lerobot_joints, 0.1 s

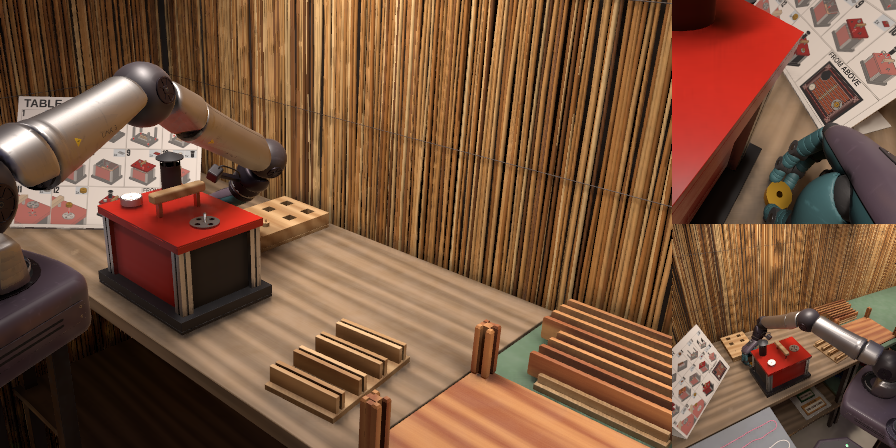R joints -2 82 -15 40 59 71 -93, 684 96 25, -23 8 -97, 33 94 0, 19, tips 15 27 124, 24 61 125, 6 62 125, -10 40 62, -21 40 55. Torso joints 786. Base. Camera -473 -705 654, 84 37 -39, 41 -91 2
{"j1.pos": -2.4, "j2.pos": 81.8, "j3.pos": -15.4, "j4.pos": 40.1, "j5.pos": 59.2, "j6.pos": 71.2, "j7.pos": -93.2, "grip.pos": 20, "thumb_x.pos": 15.4, "thumb_y.pos": 27.3, "thumb_z.pos": 124.0, "index_x.pos": 23.8, "index_y.pos": 60.6, "index_z.pos": 125.3, "middle_x.pos": 6.1, "middle_y.pos": 62.4, "middle_z.pos": 125.3, "ring_x.pos": -9.8, "ring_y.pos": 40.1, "ring_z.pos": 61.6, "little_x.pos": -20.8, "little_y.pos": 39.9, "little_z.pos": 55.1, "t1.pos": 785.9, "forward.pos": 0.0, "left.pos": 0.0, "turn_left.pos": 0.0}

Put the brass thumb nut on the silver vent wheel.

{"j1.pos": -2.8, "j2.pos": 76.2, "j3.pos": -15.6, "j4.pos": 43.8, "j5.pos": 58.2, "j6.pos": 72.9, "j7.pos": -91.9, "grip.pos": 4, "thumb_x.pos": 16.0, "thumb_y.pos": 39.9, "thumb_z.pos": 120.5, "index_x.pos": 22.6, "index_y.pos": 53.5, "index_z.pos": 123.4, "middle_x.pos": 5.9, "middle_y.pos": 54.9, "middle_z.pos": 122.5, "ring_x.pos": -9.8, "ring_y.pos": 40.0, "ring_z.pos": 58.6, "little_x.pos": -20.8, "little_y.pos": 39.9, "little_z.pos": 53.1, "t1.pos": 786.0, "forward.pos": 0.2, "left.pos": 0.1, "turn_left.pos": 0.0}
